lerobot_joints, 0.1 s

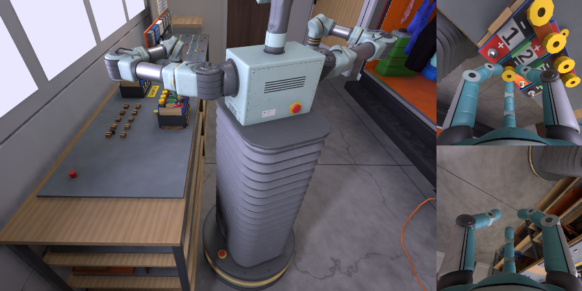R joints 117 85 -105 126 -123 122 108, 328 -421 232, 0 0 -100, 33 94 0, 34, tips 0 -25 146, 22 12 147, -22 12 147. L joints 89 51 -89 116 -126 110 89, 442 245 163, 0 0 -100, 51 86 0, 27, tips 0 21 146, 18 -11 147, -19 -11 147. Torso joints 380. Base. Camera -640 439 729, 72 -27 -64, -35 -94 1
{"right_j1.pos": 117.2, "right_j2.pos": 85.0, "right_j3.pos": -105.1, "right_j4.pos": 125.5, "right_j5.pos": -123.1, "right_j6.pos": 121.8, "right_j7.pos": 108.2, "right_grip.pos": 24, "right_thumb_x.pos": 0.0, "right_thumb_y.pos": -25.2, "right_thumb_z.pos": 146.4, "right_index_x.pos": 21.8, "right_index_y.pos": 12.5, "right_index_z.pos": 146.8, "right_middle_x.pos": -21.5, "right_middle_y.pos": 12.4, "right_middle_z.pos": 146.9, "left_j1.pos": 88.9, "left_j2.pos": 51.4, "left_j3.pos": -89.1, "left_j4.pos": 116.2, "left_j5.pos": -126.5, "left_j6.pos": 109.9, "left_j7.pos": 88.5, "left_grip.pos": 19, "left_thumb_x.pos": 0.0, "left_thumb_y.pos": 20.9, "left_thumb_z.pos": 146.3, "left_index_x.pos": 18.4, "left_index_y.pos": -10.8, "left_index_z.pos": 147.0, "left_middle_x.pos": -18.7, "left_middle_y.pos": -10.9, "left_middle_z.pos": 146.8, "t1.pos": 379.6, "forward.pos": 0.0, "left.pos": 0.0, "turn_left.pos": 0.0}

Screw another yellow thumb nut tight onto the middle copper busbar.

{"right_j1.pos": 117.2, "right_j2.pos": 85.0, "right_j3.pos": -105.1, "right_j4.pos": 125.5, "right_j5.pos": -123.1, "right_j6.pos": 121.8, "right_j7.pos": 108.2, "right_grip.pos": 24, "right_thumb_x.pos": 0.0, "right_thumb_y.pos": -24.9, "right_thumb_z.pos": 146.4, "right_index_x.pos": 22.2, "right_index_y.pos": 13.1, "right_index_z.pos": 146.8, "right_middle_x.pos": -22.2, "right_middle_y.pos": 12.9, "right_middle_z.pos": 147.0, "left_j1.pos": 88.8, "left_j2.pos": 51.4, "left_j3.pos": -89.1, "left_j4.pos": 116.2, "left_j5.pos": -126.6, "left_j6.pos": 110.0, "left_j7.pos": 88.7, "left_grip.pos": 18, "left_thumb_x.pos": 0.0, "left_thumb_y.pos": 19.4, "left_thumb_z.pos": 146.8, "left_index_x.pos": 16.3, "left_index_y.pos": -9.3, "left_index_z.pos": 147.0, "left_middle_x.pos": -16.6, "left_middle_y.pos": -9.9, "left_middle_z.pos": 146.8, "t1.pos": 379.6, "forward.pos": 0.1, "left.pos": 0.0, "turn_left.pos": 0.0}
